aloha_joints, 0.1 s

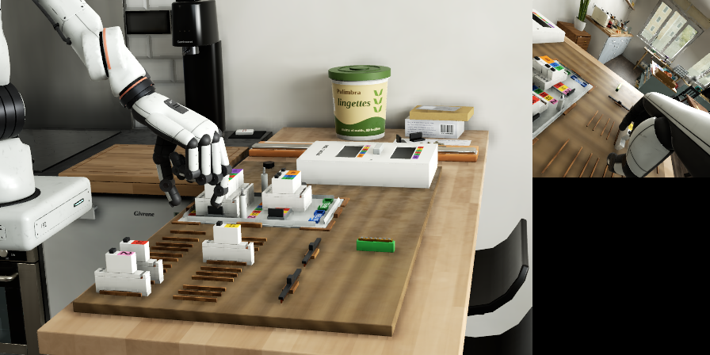R joints 26 -1 129 37 27 -67, 538 -145 123, 2 1 -100, 100 -2 2, 33, tips 21 29 176, 21 105 178, 9 61 105, -14 58 93, -30 55 84. Torso joints 582. Base. Camera 1034 -1577 544, -24 94 -25, 97 24 -4
[0.456, -0.025, 2.256, 0.640, 0.464, -1.177, 0.24, 0.021, 0.029, 0.176, 0.021, 0.105, 0.178, 0.009, 0.061, 0.105, -0.014, 0.058, 0.093, -0.030, 0.055, 0.084, 0.582, 0.000, 0.000, 0.000]

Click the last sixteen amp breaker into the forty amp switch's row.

[0.598, 0.002, 2.227, 0.668, 0.555, -1.366, 0.24, 0.021, 0.029, 0.176, 0.021, 0.105, 0.178, 0.009, 0.062, 0.105, -0.014, 0.058, 0.093, -0.030, 0.055, 0.083, 0.582, 0.000, 0.000, 0.000]
